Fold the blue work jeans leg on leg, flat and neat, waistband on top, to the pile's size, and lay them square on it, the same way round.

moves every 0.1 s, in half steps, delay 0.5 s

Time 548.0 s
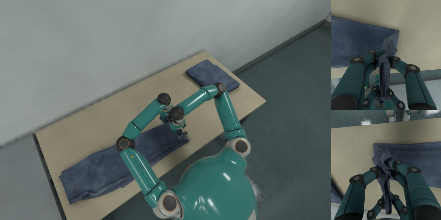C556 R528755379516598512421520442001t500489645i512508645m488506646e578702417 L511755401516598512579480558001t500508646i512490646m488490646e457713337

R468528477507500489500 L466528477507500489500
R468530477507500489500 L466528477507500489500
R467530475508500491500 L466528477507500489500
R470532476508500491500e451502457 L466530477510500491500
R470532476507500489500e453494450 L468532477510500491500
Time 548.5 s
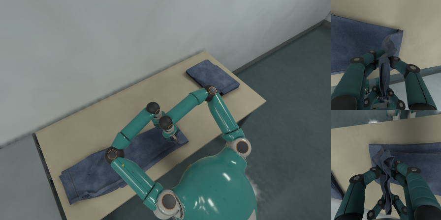C556 R520761373524595518423530444001t500489645i512508645m488506646e563700409 L504761396524595518577470556001t500508646i512490646m488490646e445721326

R467532475507500489500e453504450 L468532477507498489500
R467534475508500491500 L466532479507498489500
R468536477508500491500 L466534479507500489500
R468536477505500490500 L466534479507500489500
R472534477506498492500e461516447 L469532480508500491500
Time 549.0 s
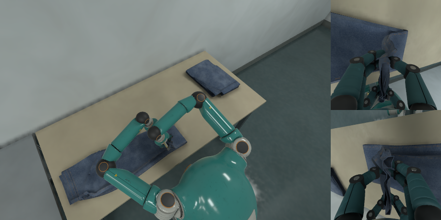C556 R512769368533591525426541447001t500489645i512507645m488506646e549702398 L495769390533591524574459553001t500508646i512490646m488490646e436728312

R475530480506498492500e469506447 L473528481508500491500m500522489
R480524483505500494500e471512454 L476524484506500492500
R483522484505500494500e479520467 L481522487505500494500
R486516490e482518474 L485512492505498496500
R491514492501500497500e488514483 L489510493
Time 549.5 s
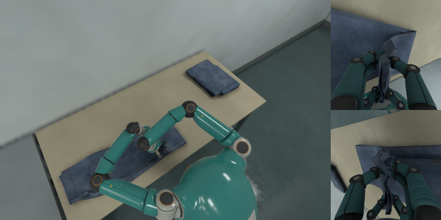C556 R502779362542585531431552450001t500489645i512507645m488506646e537708385 L486779384542586530569448550001t500508646i512491645m488490646e431735299

L492504496501500497500
R499502496
R499500498500500500500 L498500501
hold
hold
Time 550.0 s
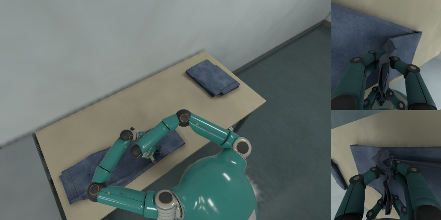C556 R498783359546582534434557451001t500489645i512507645m488506646e532712377 L482784381546582534567443549001t500508646i512491645m488490645e430738291

R501504497 L500502500
R501506497 L501504502
R502508499 L503506501
R502508499 L501506502
R504508499 L501506502
R504508499 L501506502
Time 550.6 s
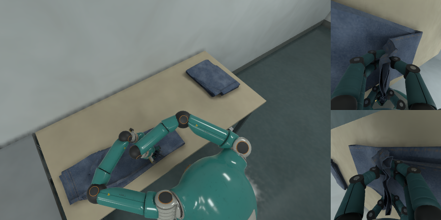C556 R498784359546582534434557452001t500489645i512507645m488506646e532712377 L481784381547582534566443548001t500508646i512491645m488490645e430739291

R502504499
L500500500
hold
hold
R502500499i500480490m500477488 L501498502t500469480i500522489
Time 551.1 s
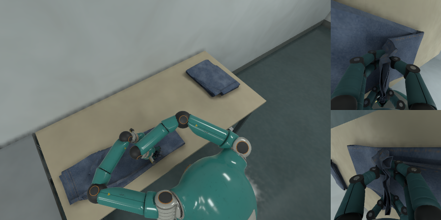C556 R498786359546582534434557452001t500489645i512507645m488506646e532713377 L482786382547582533566443548001t500508646i512491645m488490645e430740292

R504498501t500522488i500488494m500486493 L503496503t500478486i500514493m500514493
R505496503t500504496i500502499m500502498 L504494505t500498496i500500499m500500499
R505494503t500491500i500513502m500513501 L504494505t500512499i500490501m500490501
R507496502t500489500i500514502m500515501 L505494503t500514500i500488502m500488502
R505496503t500488501i500513502m500515501 L505496503t500514501i500488502m500488502
R503496503t500494501i500506501m500507501 L505496503t500507501i500494501m500494501
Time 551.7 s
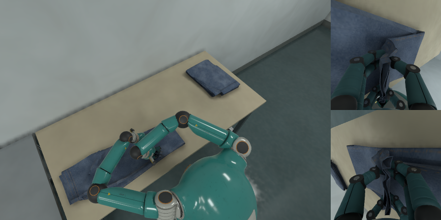C556 R499786359546582534434557452001t500489645i512507645m488506646e532713378 L482786382546582534566443548001t500508646i512491645m488490645e430740292

R503496503t500499500i500501500m500502500 L505496503t500502500i500498500m500499500
R503498503m500499500 Lt500499500i500501500
Rm500498500
R497500497 L497500497
R491500492 L491500492
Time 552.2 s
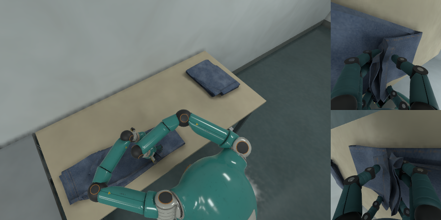C556 R500784360546582534434557452029t500477646i512522647m488523647e533712379 L483784383546582534566443548029t500523646i512478647m488477647e430740293

R486500488 L486500488
R481500487 L481500485
R476500484 L476500482
R473500481 L473500481
R472498477 L471498480e496484474
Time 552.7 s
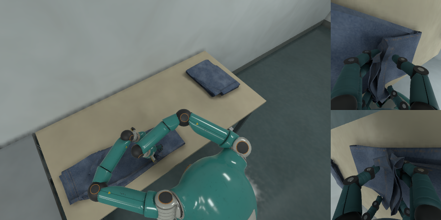C556 R499784360546582534434557452027t500478645i512522647m488521647e533712379 L483784382546582534566443548027t500522645i512479647m488478647e430739293

R470498478 L470498478e497486470
R471498480 L473498479e498490473
R473498481 L473498481
R478498484499500503500 L476498482497500503500
R479494486497500505500 L478494484495500506500
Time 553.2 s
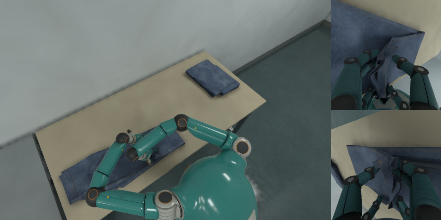C556 R493784355546582534434557452027t500478645i512522647m488521647e529715371 L476784378547582534566442548027t500522645i512479647m488478647e429737286

R481488485494500508500 L483488486494500508500
R481484485493500511500 L481484487493500511500
R482478489493500511500e504476501 L482478489493500511500
R484472488493500511500 L484472488493500511500
R484466490493500511500 L486468490491500511500
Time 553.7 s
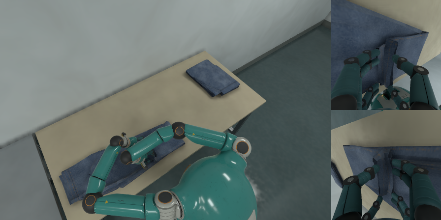C556 R485783349545584532432555451026t500478645i512521647m488521647e526718362 L469783372544584532568445549026t500522645i512479647m488478647e428735280

R486464490491500511500 L488466489490500509500
R489460491493500511500 L487462493492500509500
R491462492494500508500 L489462493495500510500
R492466496494500508500 L494466494494500508500
R495472497494500506500 L495472497494500506500
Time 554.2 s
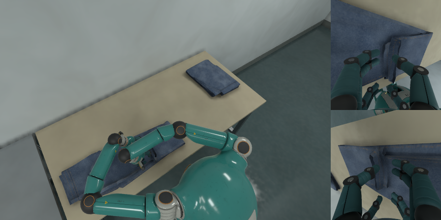C556 R481776346536590526428544447026t500478645i512521647m488521647e527713362 L464776369536590526573456553026t500522645i512479647m488478647e429729280

R497478497495500506500 L496480499495500506500
R497484499 L497486499
L499492498
hold
hold
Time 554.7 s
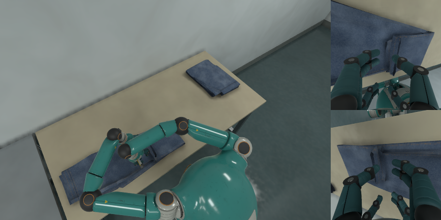C556 R479767344529593521425536445026t500478645i512521647m488521647e529707365 L462767367529593521575464555026t500522645i512479647m488478647e429724283

R508500504497500503500t500496500i500504500m500505500 L506500506497500503500t500504500i500496500m500497500
R516502510495500506500t500487500i500512500m500513500e517482535 L515502514495500506500t500512500i500487500m500488500
R524502518494500508500t500481500i500519500m500519500 L522504523494500508500t500519500i500480500m500481500
R531504520492500509500m500516500 L525504528493500511500
R537506524491500511500 L531506532491500511500
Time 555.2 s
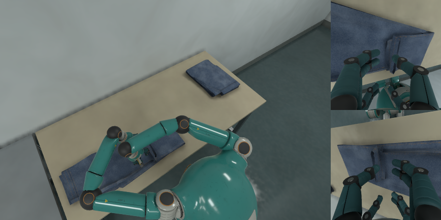C556 R478765344528594521424535445026t500478645i512521647m488521647e529706366 L461765367528594520576465555026t500522645i512479647m488478647e429723283

R542512527490500514500 L536514535490500514500
R542516527488500516500 L534516536490500516500
R537518524488502516500 L531518532488500516500
R532520522488502514500e546500559 L527520527488500516500
R528522516488500514500 L524522522488500516500
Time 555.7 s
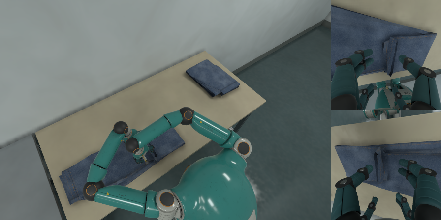C556 R485767348520597515422525443063t500459645i512539647m488539647e537702380 L467767373520597514578475557063t500541645i512460647m488461647e431724295

R523524512488500514500 L518524517488500516500
R516524510488500514500 L512526513490500516500
R508526506491500511500 L509528508493500511500e515502527
R503528503494500508500 L505530503494500508500e509502516
R500534500 L500534500
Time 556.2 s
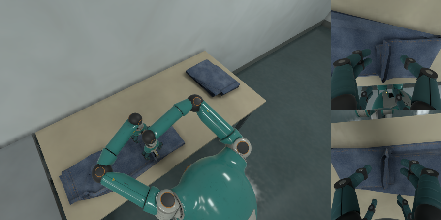C556 R495773354504600503419505441065t500458645i512540647m488541647e550701398 L475772381504600502581496559065t500542645i512459647m488459647e437724313

R497538499 L497538499
R497536497 L497536497
R497530497 L497530499
R497524499 L497524499
R497516499 L497516499
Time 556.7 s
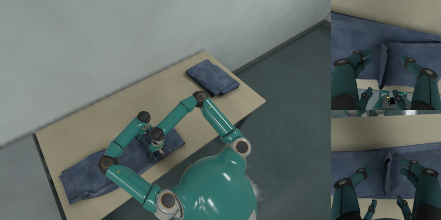C556 R496780356496600497419495441065t500458645i512540647m488541647e555706406 L477780382495600497581505559065t500542645i512459647m488459647e441726320

R495508497 L496508495
R492502494 L494504494
R489500491 L489500491
R486500490 L484500490
R481500487 L481500487
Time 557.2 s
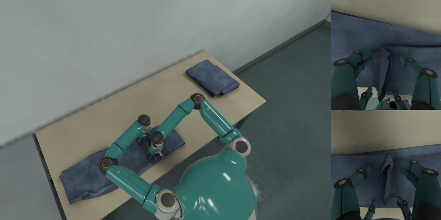C556 R495788355496600497419495441065t500458645i512540647m488541647e553711405 L476788382496600497581505559065t500542645i512459647m488459647e440729320

R478500484 L478500484
R478500482e481496479 L476500482
R476502482 L476502482
R475502480 L476502482
R475502480 L476502482
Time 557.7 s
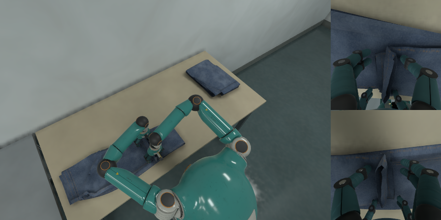C556 R492788353496600497419495441065t500458645i512540647m488541647e550712403 L473788379496600497581505559065t500542645i512459647m488459647e438730316

R476500482 L476500482
R476500482 L475500480
R475500480 L475500480
R473502479t500502500 L473502481
R471502480t500501500 L473502479
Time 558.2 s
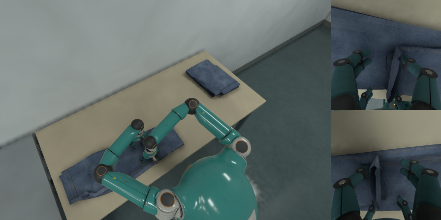C556 R486788348496600497419495441066t500457645i512540647m488541647e544712397 L466788375496600497581505559065t500542645i512459647m488459647e435729310

R471504480 L473502479
R473504479 L473502481
R475502480 L475504480
R481500485 L478502484
R483500486e490498480 L484500488
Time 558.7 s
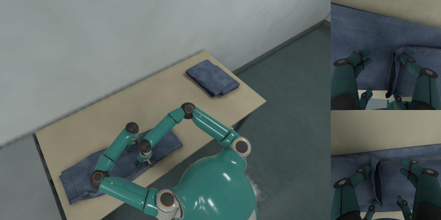C556 R478789342496600497419495441066t500457645i512540647m488541647e539715390 L459788369496600497581505559065t500542645i512459647m488459647e432729302

R486496490t500502500 L487496491
R489492493 L489492491
R490484495 L489484493
R492478494 L492478494
R494472494 L492472496
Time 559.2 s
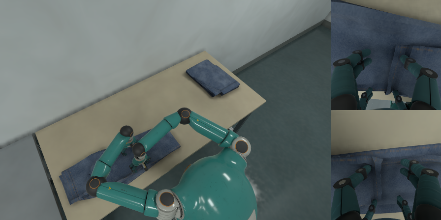C556 R472789338496600497419495441066t500457645i512540647m488541647e534716384 L453789365496600497581505559065t500542645i512459647m488459647e431728296

R494468495t500499500 L494468495
R494464495t500499500 L494464495e501480497
R495464497 L495462497e502478499
R497466499e503478495 L497466497e500482500
R497470499 L499470498
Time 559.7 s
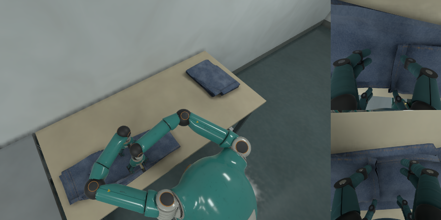C556 R470784336496600497419495441065t500459645i512540647m488541647e533714381 L450784363496600497581505559065t500542645i512459647m488459647e430726293

R498478501 L498478501
R500488500 L500488500
R500490500 L500492500
L500496500
R500500500
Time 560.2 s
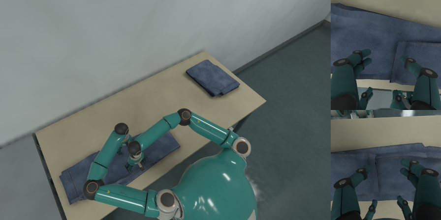C556 R469774335496600497419495441065t500458645i512540647m488541647e534709379 L449774362496600497581505559065t500542645i512459647m488459647e431721292

hold
R501500502 L501500502
R508500506 L508500506
R518500511 L515500514
R527500519499500503500 L524502524499500503500
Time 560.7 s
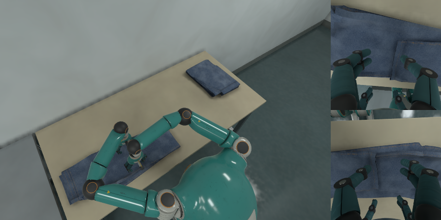C556 R469773335496600497419495441065t500458645i512540647m488541647e534709379 L449773362496600497581505559065t500542645i512459647m488459647e431721292

R534500523 L530502528
R542500529498500501500e534488548 L538500534
R548500533498500501500e536488549 L542500539499500503500
R551500537499500503500e541486550 L545500545
R553502536 L547502544497500503500
R551502535498500501500 L547500542
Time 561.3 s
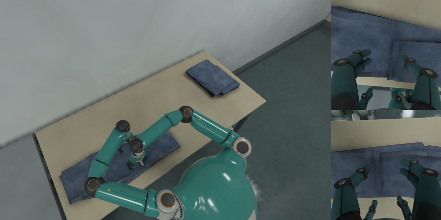C556 R473773338495600497419494441065t500458645i512540647m488541647e538708386 L453773366495600497581506559065t500542645i512459647m488459647e432721299

R548502533496500501500 L543502539
R545500530 L538500536499500503500
R542500527499500503500 L536500535
R537502524499500503500 L535502531499500503500
R532502523e535496525 L531502526499500503500
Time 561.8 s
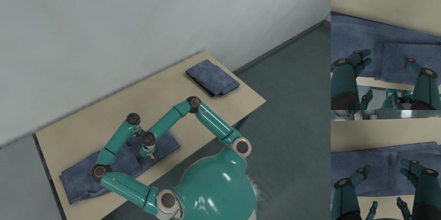C556 R486773347493600496420492441065t500458645i512540647m488541647e549705400 L465773377493600495580509559065t500542645i512459647m488459647e438722314

R530502522498500501500e534496523 L527502525499500503500
R527502519499500503500e532500522 L524502522499500503500
R522504516499500503500e529502520 L522502518499500503500
R519508515e524506518 L519508515
R516520512e517508514 L516520512
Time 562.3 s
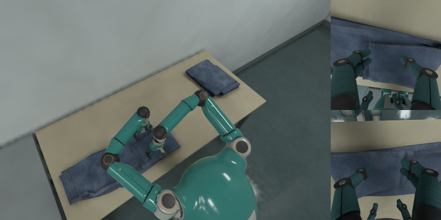C556 R499773355490599493420488441065t500458645i512540647m488541647e560705409 L476773387491599493580512559065t500542645i512459647m488459647e445722326

R513532509500500500500 L513532509
R508538506 L510538505
R508538504 L506538505
R503530503 L503530503
R503520501 L503520503
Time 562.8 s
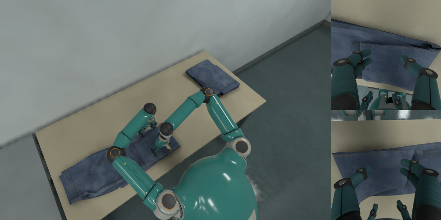C556 R505776360489599492420486442065t500458645i512540647m488541647e567706414 L482775391489599492580514559065t500542645i512459647m488459647e450723332

R505510503 L505510503
R506504505 L505504503
R509502508 L508502506
R511502509 L511502509
R514500510 L516500510
